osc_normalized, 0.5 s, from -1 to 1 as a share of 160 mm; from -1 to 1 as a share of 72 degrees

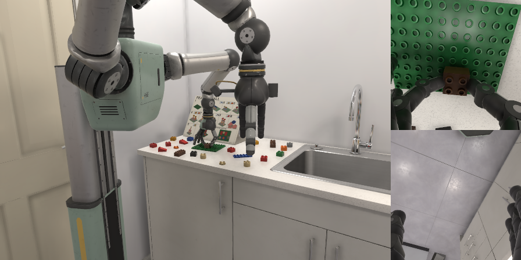R 463 -230 294, 0 0 -100, 0 100 0, 126, tips 0 -75 145, 23 74 147, 0 74 147, -23 74 147. L 204 659 35, -3 1 -100, 94 -34 -3, 25, tips 0 22 143, 23 -78 145, 0 -21 145, -23 -78 145. Base. Camera 476 -904 468, -21 95 -22, 98 21 -3

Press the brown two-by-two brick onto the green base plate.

[-0.001, -0.003, 0.000, 0.000, 0.000, 0.000, -1.00, 0.000, 0.000, 0.000, 0.000, 0.000, 0.000, 0.000, 0.000, 0.000, 0.000, 0.000, 0.000, 0.007, -0.003, -0.029, 0.003, 0.001, 0.003, 0.85, 0.000, 0.000, 0.000, 0.000, 0.000, 0.000, 0.000, 0.000, 0.000, 0.000, 0.000, 0.000, 0.000, 0.000, 0.000]
